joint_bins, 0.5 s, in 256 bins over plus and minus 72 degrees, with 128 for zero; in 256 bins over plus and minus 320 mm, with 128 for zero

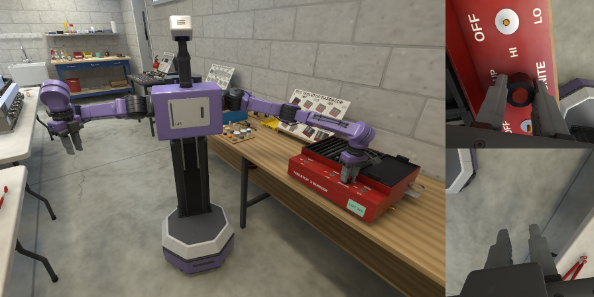R joints 125 101 84 119 -7 -164 40, 335 -460 315, 0 0 -100, 82 -58 0, 24. L joints 72 58 119 42 -70 -112 -164, 549 614 136, 0 0 -100, -2 -100 0, 31. Torso joints 694. Base. Camera 1214 -99 710, -86 21 -46, 24 97 -1

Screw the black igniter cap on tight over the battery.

128 128 128 128 128 128 128 65 127 128 129 128 127 127 127 67 128 128 128 128
